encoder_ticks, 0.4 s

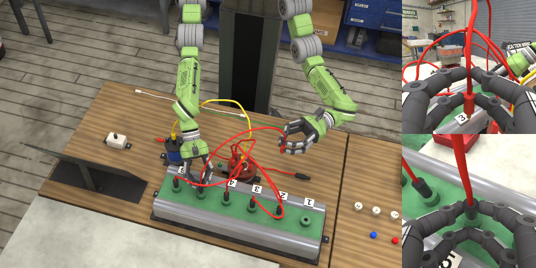R joints -15 37 23 30 31 -53 83, 786 41 950, 61 37 -69, 49 -87 -3, 11, tips 18 -11 146, 18 16 145, -18 3 145, -18 -5 145. L joints 34 -1 43 53 114 -88 31, 641 282 1075, 76 -65 0, -65 -76 0, 2, tips 19 9 145, 18 -10 145, -18 -11 146, -18 13 146. Torso joints 770. Base. Camera 1538 307 2252, -58 -20 -79, -30 95 -2
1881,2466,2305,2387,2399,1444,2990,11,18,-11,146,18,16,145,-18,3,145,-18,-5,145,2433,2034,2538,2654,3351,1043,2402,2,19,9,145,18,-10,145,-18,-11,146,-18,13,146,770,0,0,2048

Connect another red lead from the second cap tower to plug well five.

1883,2462,2299,2386,2400,1450,2983,10,18,-11,146,18,16,146,-18,4,145,-18,-6,145,2432,2035,2537,2653,3350,1044,2401,0,19,-11,134,18,20,128,-18,21,127,-18,-20,127,770,0,0,2048
